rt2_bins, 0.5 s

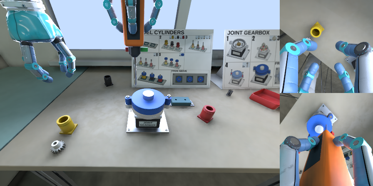R 427 14 1147, -1 -1 -100, 100 0 -1, 35, tips 0 -24 122, 23 0 122, 0 24 122, -25 0 122. L 418 217 1046, -1 1 -100, 100 1 -1, 46, tips 0 30 123, 29 0 123, 0 -29 123, -30 0 123. Base. Head 0 35. Camera 165 1 1160, 82 0 -58, 0 -100 0

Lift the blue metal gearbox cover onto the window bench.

0 128 143 115 128 128 128 214 128 128 128 128 128 128 128 128 128 128 128 128 128 128 128 128 128 128 164 128 128 128 128 128 128 128 128 128 128 128 128 128 128 128 128 128
